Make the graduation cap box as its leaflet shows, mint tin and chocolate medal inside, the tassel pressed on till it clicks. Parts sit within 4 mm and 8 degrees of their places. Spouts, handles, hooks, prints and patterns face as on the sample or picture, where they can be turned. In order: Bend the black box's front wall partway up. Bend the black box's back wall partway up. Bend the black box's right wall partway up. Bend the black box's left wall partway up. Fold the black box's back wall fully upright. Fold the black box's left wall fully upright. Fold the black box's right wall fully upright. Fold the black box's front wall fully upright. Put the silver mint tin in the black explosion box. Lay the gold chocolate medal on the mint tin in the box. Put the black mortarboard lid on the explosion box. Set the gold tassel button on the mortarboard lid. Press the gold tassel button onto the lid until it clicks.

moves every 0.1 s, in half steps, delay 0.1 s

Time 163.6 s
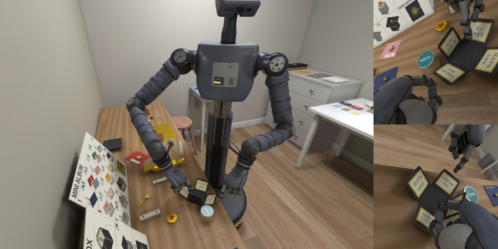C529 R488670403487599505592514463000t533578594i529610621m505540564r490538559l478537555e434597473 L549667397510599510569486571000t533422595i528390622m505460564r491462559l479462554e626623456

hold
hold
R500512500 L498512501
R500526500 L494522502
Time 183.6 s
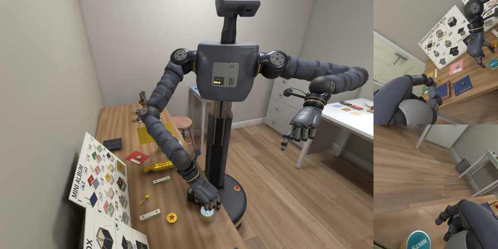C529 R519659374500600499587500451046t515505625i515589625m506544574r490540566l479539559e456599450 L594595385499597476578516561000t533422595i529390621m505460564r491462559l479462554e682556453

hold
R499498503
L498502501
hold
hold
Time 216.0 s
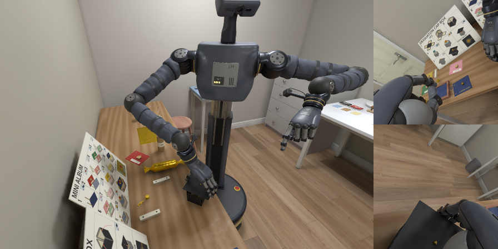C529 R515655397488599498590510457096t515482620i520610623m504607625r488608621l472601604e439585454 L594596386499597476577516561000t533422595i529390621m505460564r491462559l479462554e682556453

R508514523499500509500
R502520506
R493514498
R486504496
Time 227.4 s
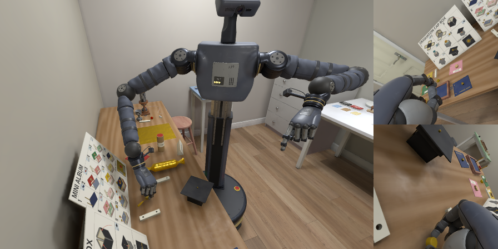C529 R455675399484596479581500441004t515534624i516561625m506544570r490540561l479540555e422582482 L594596385500597476578516561000t533422595i529390621m505460564r491462559l479462554e682555453

R500468500t501511497m500500497l500501498
R498460501m500500497r500501497l500501498
R498472501e490478501
Rt501510497m500500497l500501498
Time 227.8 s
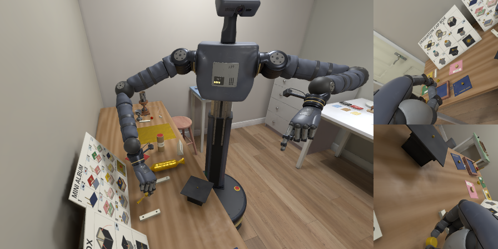C529 R455669399484596479581500441004t515534624i515561625m506544566r490540558l479540553e420579484 L594596385500597476578516561000t533422595i529390621m505460564r491462559l479462554e682555453

Rm500501498r499501499
hold
R503498501502502499500
R515486501501512497500r500502499e499496503
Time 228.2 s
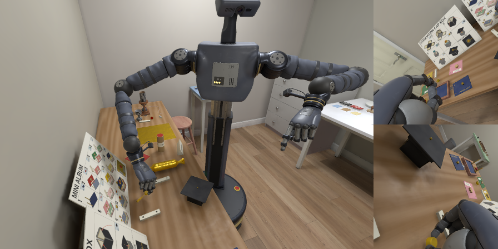C529 R455668399484596479581500441004t515534624i515561625m507545563r490542557l478541551e419577483 L594596385500597476578516561000t533422595i529390621m505460564r491462559l479462554e682556453

R530472501503524495500e497500511
R542472501503532495500e504520518
R551478500503536497500e513540519
R554482499503538497500
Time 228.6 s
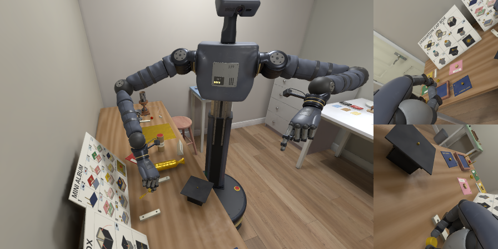C529 R460664399484597483571499429004t515534624i515561625m507545563r490543556l478541551e419579486 L594596385500597476578516561000t533422595i529390621m505460564r491462559l479462554e682556453

R554484499501538497500
R556484498501536497500
R559484500501536497500
R559482500502538499500
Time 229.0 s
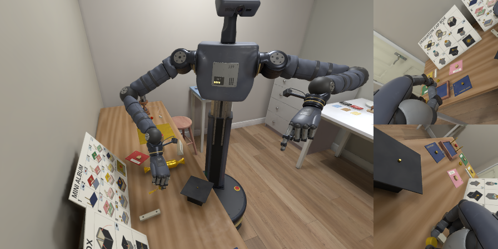C529 R474659399483598490545499411004t515534624i515561625m507545563r490543556l478541551e426592487 L594596385500597476578516561000t533422595i529390621m505460564r491462559l479462554e682555453

R557482500502538499500
R557482500502536499500
R557484500503536501500
R559484500501536504500
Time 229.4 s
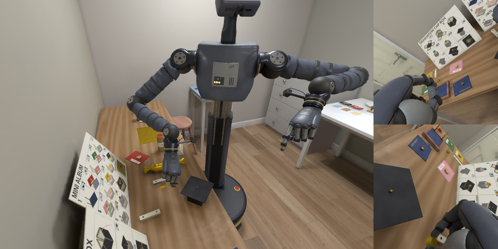C529 R487655400482598497518500402004t515534624i515561625m507545563r490543556l478541551e436603482 L594596385500597476578516561000t533422595i529390621m505460564r491462559l479462554e682556453

R559484501501536504500
R559484501503536503500
R557486500503536503500
R555486501501536504500e574528457
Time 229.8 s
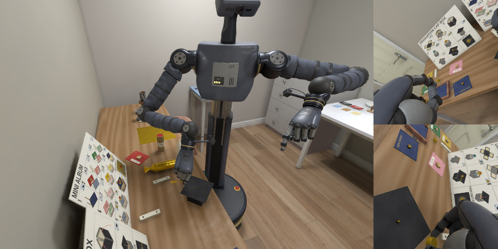C529 R499652400480598503493501400004t515534624i515561625m507545563r490543556l478541551e448610476 L594596385500597476578516561000t533422595i529390621m505460564r491462559l479462554e682556453

R555486501502534506500
R551498500502534506500
R544512500502534506500
R528512501499524504500
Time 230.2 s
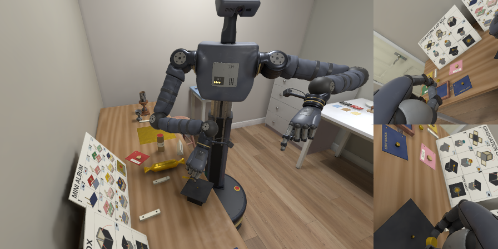C529 R512651401479597510463502407004t515534624i515561625m507545563r490543556l478541551e469617466 L594596385500597476578516561000t533422595i529390621m505460564r491462559l479462554e682556453

hold
R500502500
hold
hold
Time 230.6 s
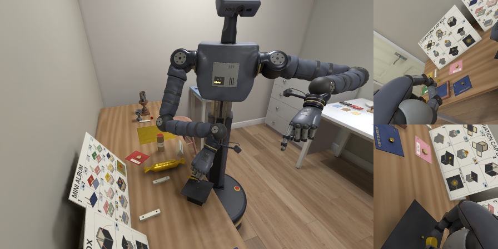C529 R514652401478597511456501410004t515534624i515561625m507545563r490543556l478541551e472618465 L594596385499597476578516561000t533422595i529390621m505460564r491462559l479462554e682556453

R496510493502500499500
R491522486501500497500
R491526486501500497500
R493524492
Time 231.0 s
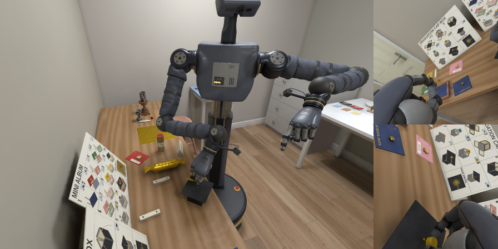C529 R513654399479597512456502410004t515534624i515561625m507545563r490543556l478541551e471618466 L594596385499597476577516561000t533422595i529390621m505460564r491462559l479462554e682556453

R497518497
R500512500
R500508500
R500506500
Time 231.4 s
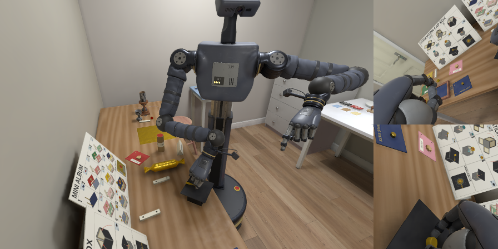C529 R513658398479597513456502410004t515534624i515561625m507545563r490543556l478541551e472618466 L594596385500597476577516561000t533422595i529390621m505460564r491462559l479462554e682556453

hold
R500502500
hold
hold
